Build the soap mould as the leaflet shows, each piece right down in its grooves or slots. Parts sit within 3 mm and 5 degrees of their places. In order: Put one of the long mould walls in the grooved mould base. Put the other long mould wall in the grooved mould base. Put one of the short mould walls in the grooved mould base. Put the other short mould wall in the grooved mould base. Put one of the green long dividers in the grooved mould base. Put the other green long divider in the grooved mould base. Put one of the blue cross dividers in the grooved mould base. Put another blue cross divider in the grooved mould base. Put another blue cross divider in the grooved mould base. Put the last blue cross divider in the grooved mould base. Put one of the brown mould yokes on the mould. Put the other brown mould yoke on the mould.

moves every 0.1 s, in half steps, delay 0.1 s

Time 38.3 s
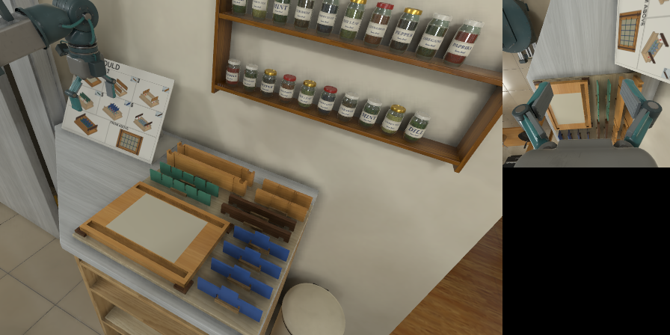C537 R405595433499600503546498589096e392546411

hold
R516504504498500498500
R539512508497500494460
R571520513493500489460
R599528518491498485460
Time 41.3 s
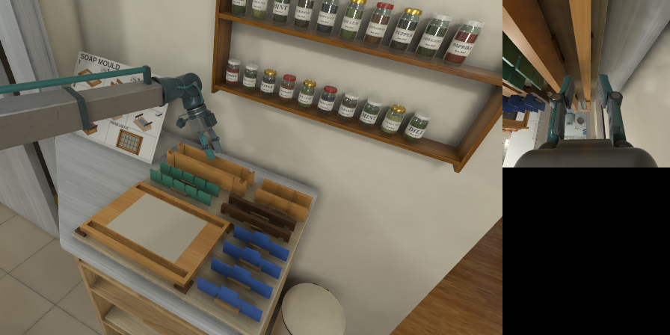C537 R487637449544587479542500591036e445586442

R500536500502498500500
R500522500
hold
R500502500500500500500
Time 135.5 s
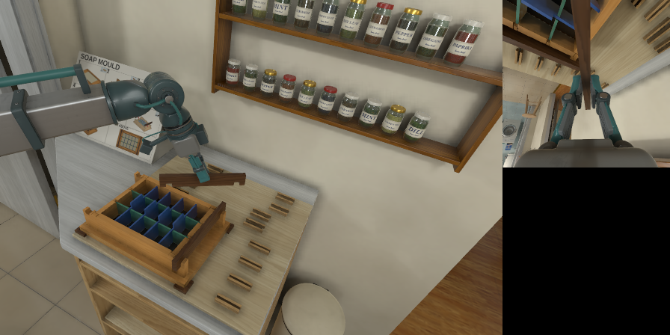C537 R482613390537593509476499597011e440563373

R353504506500430500500
R355510506500430500500
R355516504500432500500
R357524504500432500500
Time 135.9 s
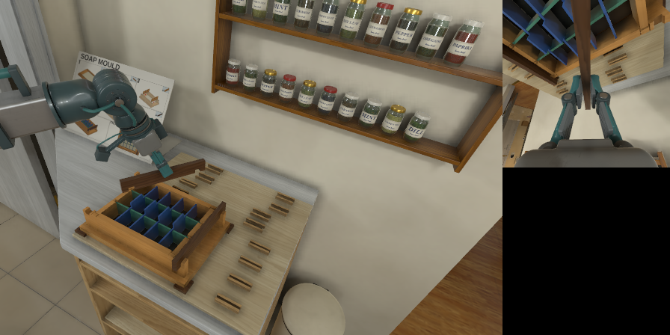C537 R455613391529592524437500577011e415565364

R363538505500436502500
R377550504500442502500
R409558501500458502500
R442558500500472500500
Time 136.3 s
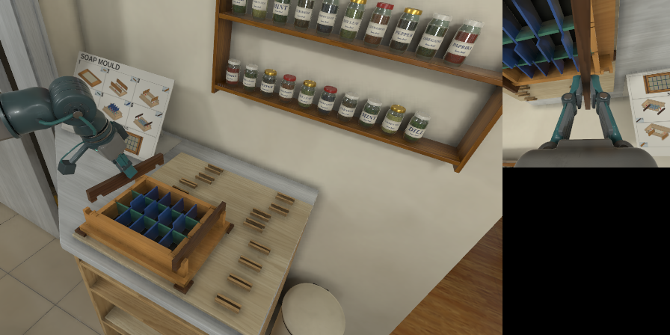C537 R435619391520593532415500553011e403569360

R470542501
R488522501
R496506500500498500500
hold
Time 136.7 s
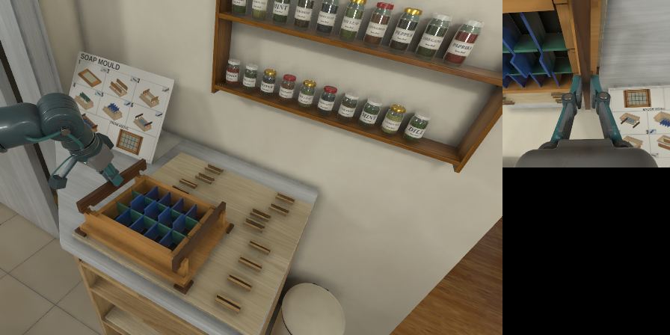C537 R428626392516593534410500543011e398575358

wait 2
R502506500
R502512500500500502500
R502518500
R500520500
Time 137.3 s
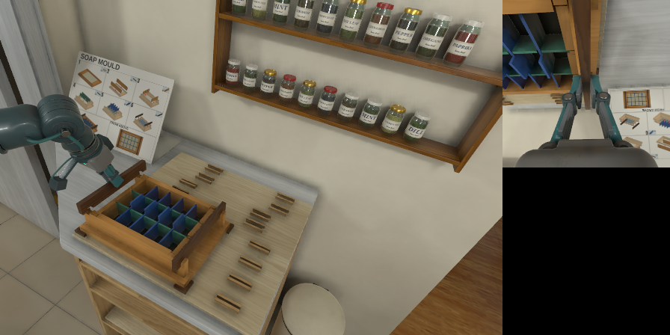C537 R428628391516593534409500542011e398577358

R500522500
R500522500
R500522500
R500520500
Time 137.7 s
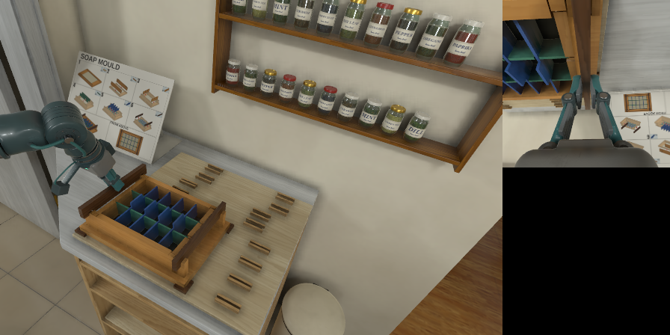C537 R428631391515593534409499542011e398579358

hold
hold
hold
R500504502500500500523
hold
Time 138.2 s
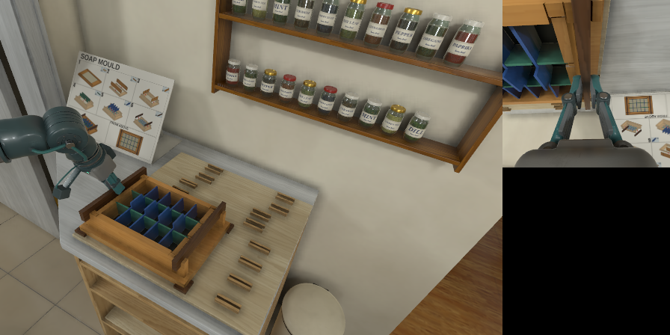C537 R428633391515593534409499542011e398581358

hold
R500502500
hold
hold
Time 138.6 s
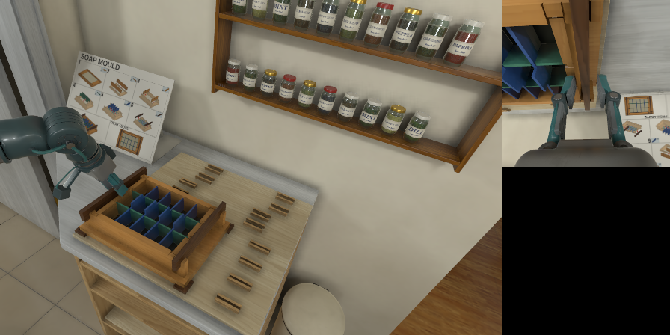C537 R428634392515593534409499542034e398581358

hold
hold
R500476500
R500450500
R500420500
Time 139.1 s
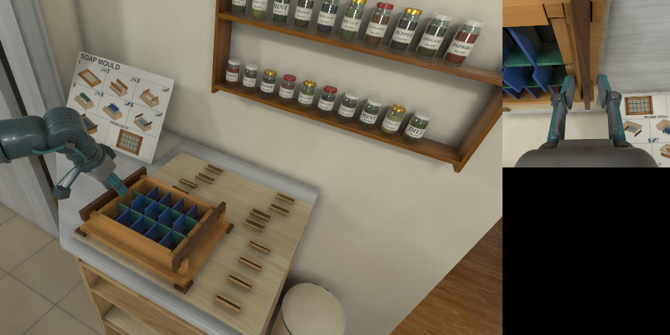C537 R428632392515593534409499542034e398578358

R500400500
R500390500
R500390500
R500406500
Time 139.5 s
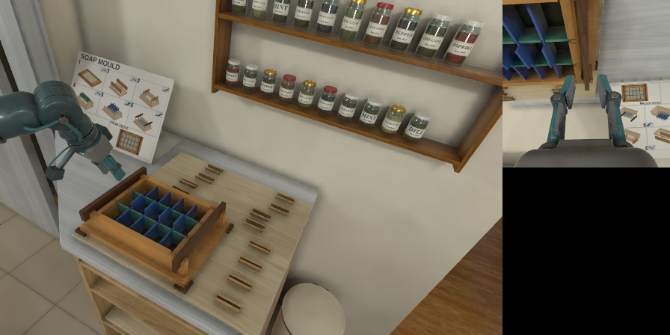C537 R428618391515593534409499542034e398569358

R500428500
R500456500
hold
hold
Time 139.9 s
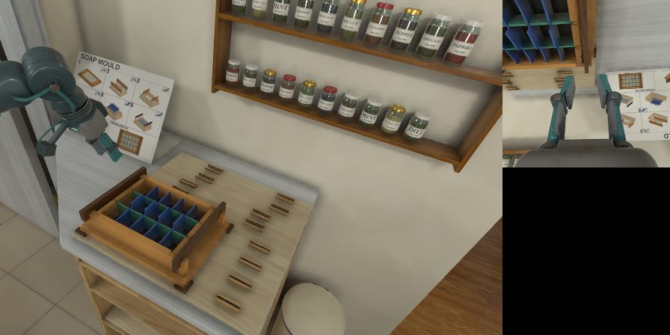C537 R428604391515593534409499542034e399557359

hold
hold
hold
hold
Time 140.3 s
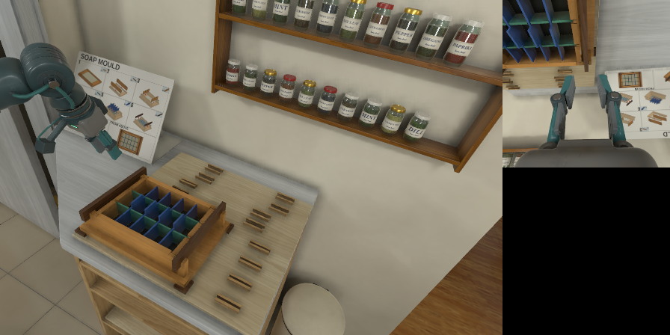C537 R428604391515593534409499542034e399557359

hold
hold
hold
hold
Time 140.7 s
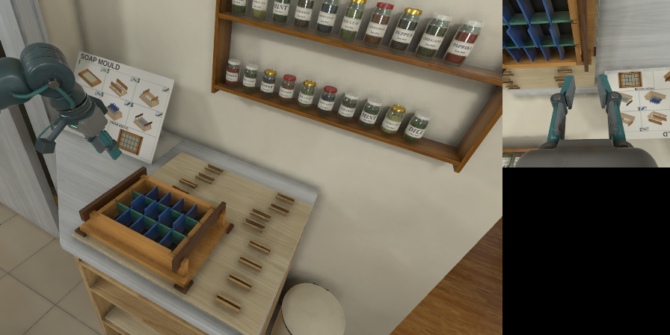C537 R428604391515593534409499542034e399557359

done
